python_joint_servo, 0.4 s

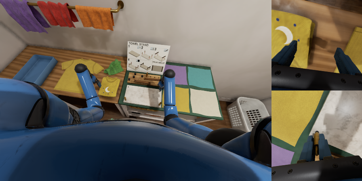R joints -6 12 96 0 -108 -30, 503 -174 74, 0 0 -100, -58 81 0, 15. L joints 31 13 101 0 -113 -31, 439 435 106, 0 0 -100, 0 100 0, 94. Torso joints 719. Base. Head 8 64. Camera 92 9 824, 43 6 -90, 14 -99 0
right.servo_j([-0.100, 0.208, 1.672, -0.003, -1.880, -0.525])
right.gripper.move(0.015)
left.servo_j([0.549, 0.219, 1.760, 0.000, -1.979, -0.549])
left.gripper.move(0.094)
torso.move(0.719)
base.move(0.000, 0.000, 0.000)
head.move(0.139, 1.118)

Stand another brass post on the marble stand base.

right.servo_j([-0.101, 0.206, 1.641, -0.003, -1.847, -0.524])
right.gripper.move(0.000)
left.servo_j([0.548, 0.219, 1.758, 0.000, -1.978, -0.548])
